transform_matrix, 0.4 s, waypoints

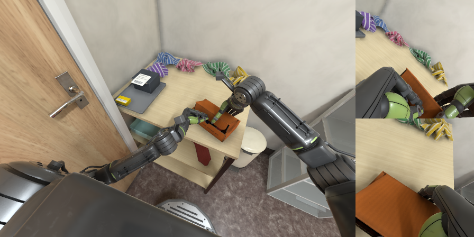R 520 -9 868, -20 35 -91, 90 -30 -32, 96, tips 15 -12 121, 21 115 119, 4 115 120, -12 113 118, -28 107 101. L 484 49 885, 56 -78 -28, -81 -58 -1, 0, tips 14 -37 125, 18 -47 124, 6 -44 73, -10 -40 65, -22 -39 59. Base. Camera 92 27 1336, 59 22 -78, 35 -94 0
right matrix: 0.388 0.899 -0.203 0.520 0.885 -0.302 0.353 -0.009 0.256 -0.316 -0.913 0.868; gripper: 0.096; thumb: 0.015 -0.012 0.121; index: 0.021 0.115 0.119; middle: 0.004 0.115 0.120; ring: -0.012 0.113 0.118; little: -0.028 0.107 0.101
left matrix: 0.154 -0.813 0.562 0.484 -0.234 -0.582 -0.779 0.049 0.960 -0.012 -0.280 0.885; gripper: 0.000; thumb: 0.014 -0.037 0.125; index: 0.018 -0.047 0.124; middle: 0.006 -0.044 0.073; ring: -0.010 -0.040 0.065; little: -0.022 -0.039 0.059
base: 0.000 0.000 0.000

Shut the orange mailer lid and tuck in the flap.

right matrix: 0.385 0.902 -0.197 0.517 0.887 -0.302 0.350 -0.007 0.256 -0.310 -0.916 0.864; thumb: 0.014 -0.001 0.123; index: 0.020 0.103 0.123; middle: 0.004 0.106 0.122; ring: -0.012 0.108 0.120; little: -0.028 0.106 0.102
left matrix: 0.159 -0.813 0.561 0.491 -0.237 -0.583 -0.777 0.045 0.958 -0.009 -0.285 0.880; thumb: 0.015 -0.043 0.123; index: 0.018 -0.050 0.125; middle: 0.006 -0.044 0.071; ring: -0.010 -0.040 0.063; little: -0.021 -0.039 0.057
